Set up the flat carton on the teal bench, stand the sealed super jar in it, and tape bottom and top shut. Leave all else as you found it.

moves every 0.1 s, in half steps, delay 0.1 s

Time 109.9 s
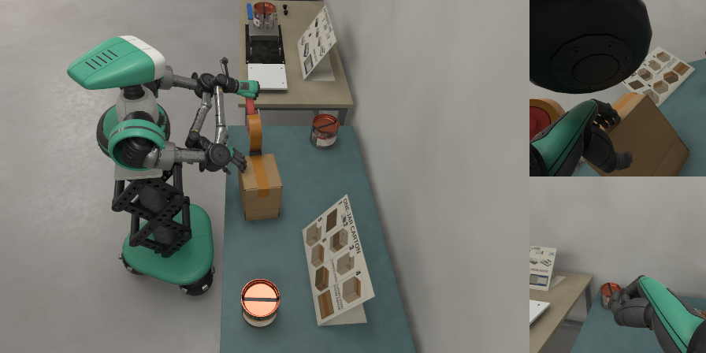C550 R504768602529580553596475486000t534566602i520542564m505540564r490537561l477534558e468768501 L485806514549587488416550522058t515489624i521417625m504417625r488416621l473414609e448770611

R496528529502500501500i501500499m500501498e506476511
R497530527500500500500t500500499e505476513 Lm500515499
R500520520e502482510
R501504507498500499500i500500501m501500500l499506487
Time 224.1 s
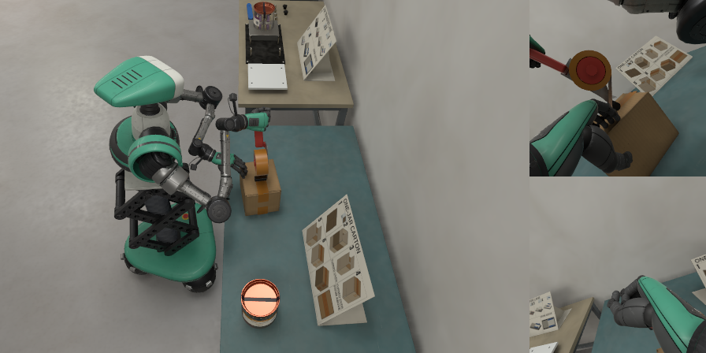C550 R515758556528545585596491473000t535565602i521542563m505540564r490537560l477534558e473802465 L485825523549586487416550522060t515489624i521416625m504413625r488416621l473414609e450794620

R493518551503502499500e508504536 Li500505500m501513500
R493518551501502498500 Lm500514500
R494518550501502498500l500507486
R494518550500500500500 Lm500515500
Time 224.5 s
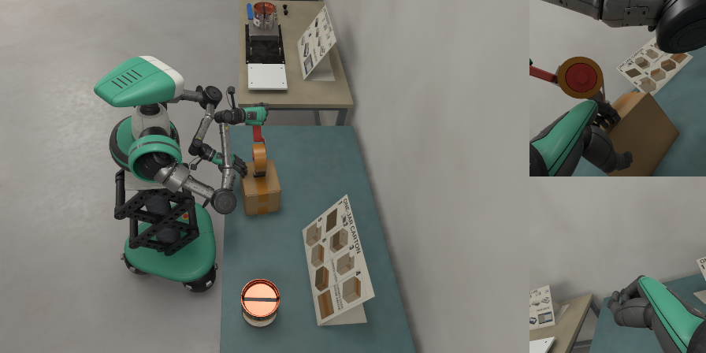C550 R512761566530550581595487473000t535565602i521542563m505540564r490537560l477534558e476800473 L485825523549586487417551522059t515489624i521417625m504414625r488416621l473414609e450795620

R494518550500500500500i499500500
R495518548501502498500t499501500 Lm500516499
R496520546501502498500
R496524544500500500500
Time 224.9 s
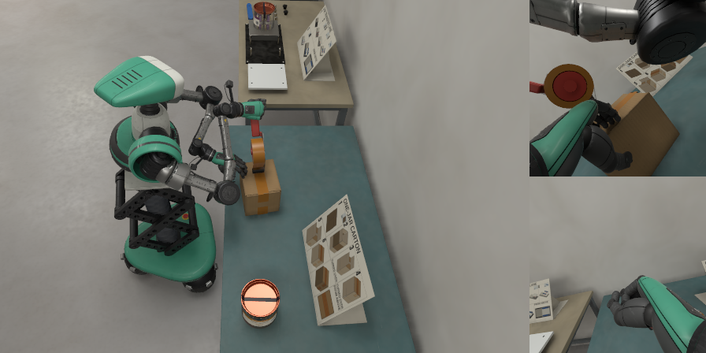C550 R511764576531555577595484473000t535565602i520542564m505540564r490537560l477534558e478798482 L485825523549586487417551522059t515489624i521418625m504414626r488416621l473414609e450794620

R496526544498500499500t499501499e500500526 Li499503500m501517499
R497528542498500499500
R498528540500500500500r500507491
R496528540500500500500i501501499 Lm500518498
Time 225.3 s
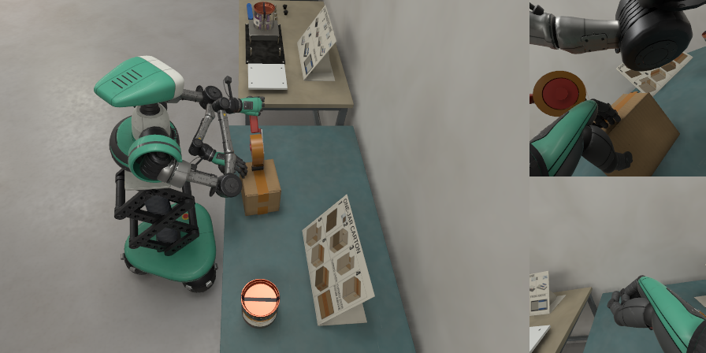C550 R509769584532561572595480475000t534565602i520542564m505540564r490537561l477534558e479796488 L486825523549586487417551522058t515490624i521418625m504415626r488416621l473414609e450794620

R495526541501500498500t500501499
R496526544503500499500m501501499 Li500502501
R497528542503502499500 Lm501519498
R497528542502502501500e495502526
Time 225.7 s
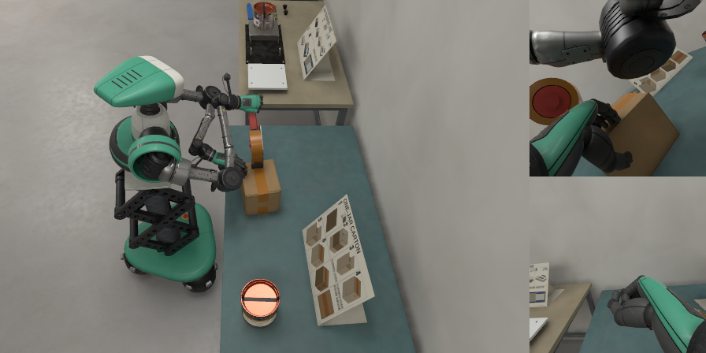C550 R508774592533566567594477477000t535565601i521542564m506540564r490537561l477534558e479795496 L486825523549586487417551522058t515489624i521418626m504415626r488416621l473414609e450794620

R497528542502500501500t499501500
R497528542503500499500 Li500501499m501520497
R496526540503500499500m500500498
R498518525l501507486
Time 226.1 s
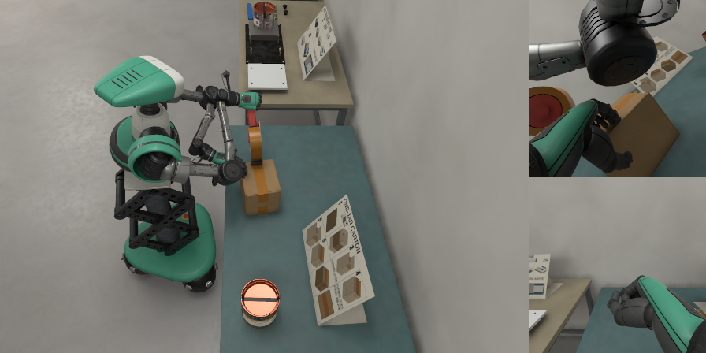C550 R506779601534572560594474479000t535565602i521542564m506540564r490537561l477534558e478793503 L486825523549586487417551522058t515489624i521418625m504415626r488416621l473414609e450794620

Ri499501498 Lm500520497
R503506503
Rm499501498 Li500500501m500521496
R502508505r501506491
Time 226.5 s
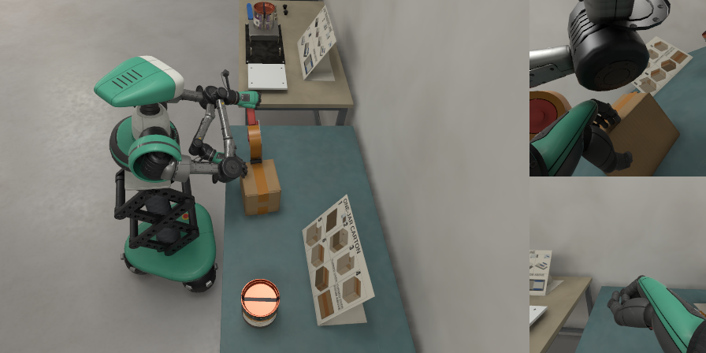C550 R506780602534573560594473479000t535565602i520542564m506540564r490537561l477534558e478793504 L486825523549586487417551522058t515489624i521418625m504415625r488416621l473414609e450794620

R500516520509500499500
R497524532504500500500
R496528535504500500500i500500498r500506490e492502518 Li500499499m501521496
R497528533504500500500e499494513 Lm501522496
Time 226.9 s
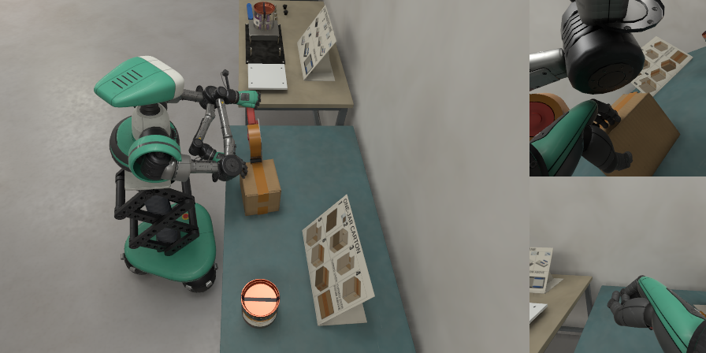C550 R505783606534575557594472480000t535565602i520542564m505540564r491537561l477534558e477791508 L486825523549586487417551522058t515489624i521418626m504415625r488416621l473414609e450794620

R498530530503500499500e504484510
R499532528503500499500m501501498e505480509 Lm500522496
R499528528503500499500e504478510
R499530528502500501500i501501498e502478512
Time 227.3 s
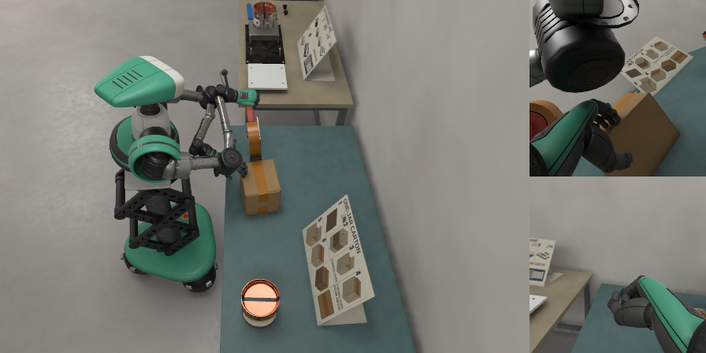C550 R504789613536578551593468482000t535565602i520542563m506541563r491536560l478534559e478785512 L486825523549586487417551522058t515489624i521417625m504416625r488416621l473414609e450794620

R498528525498498499500i501500500e501476513
R497522523494498499500e500468520 L499522502502500510500m500522496
R497524516487500499500e501466518
R499526508485500500500m499500500r499507491e502466516
